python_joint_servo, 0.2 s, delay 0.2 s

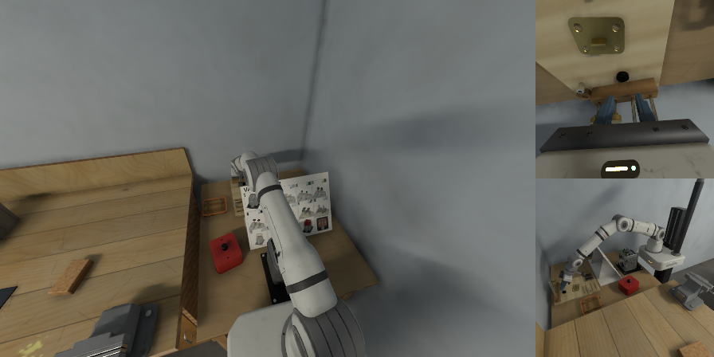R joints -9 66 58 -19 24 -151, 882 103 78, 55 -5 -83, 8 100 0, 37. Torso joints 523. Base. Camera 8 132 785, 75 -16 -64, -21 -98 0
arm.servo_j([-0.161, 1.150, 1.021, -0.334, 0.419, -2.629])
arm.gripper.move(0.037)
torso.move(0.523)
base.move(0.000, 0.000, 0.000)

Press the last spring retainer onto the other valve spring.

arm.servo_j([-0.157, 1.162, 1.020, -0.352, 0.399, -2.624])
